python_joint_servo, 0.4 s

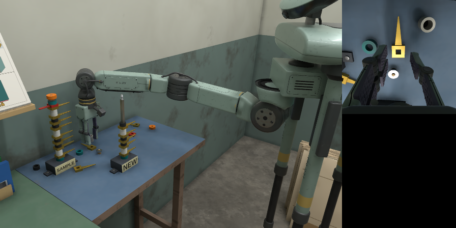R joints 29 95 -86 49 -89 96 -135, 904 -52 53, -1 0 -100, -43 -90 0, 38. Torso joints 592. Base. Camera 481 966 608, 9 -92 -39, -99 -11 3
arm.servo_j([0.503, 1.651, -1.504, 0.847, -1.549, 1.679, -2.350])
arm.gripper.move(0.038)
torso.move(0.592)
base.move(0.000, 0.000, 0.000)

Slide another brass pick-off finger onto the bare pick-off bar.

arm.servo_j([0.507, 1.645, -1.507, 0.860, -1.555, 1.667, -2.341])
